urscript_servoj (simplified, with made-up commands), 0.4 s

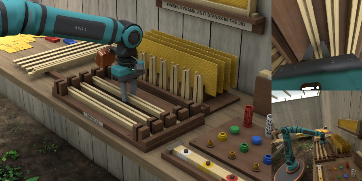R joints 22 7 102 -1 70 -94, 665 -244 860, 0 -1 -100, -96 29 0, 27. Base. Camera -499 -1037 1550, 76 50 -43, 54 -84 -2
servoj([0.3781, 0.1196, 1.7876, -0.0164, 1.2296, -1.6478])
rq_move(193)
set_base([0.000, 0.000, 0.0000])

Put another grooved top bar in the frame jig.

servoj([0.3840, 0.1248, 1.7971, 0.0025, 1.2189, -1.6600])
rq_move(255)
set_base([0.000, 0.000, 0.0003])
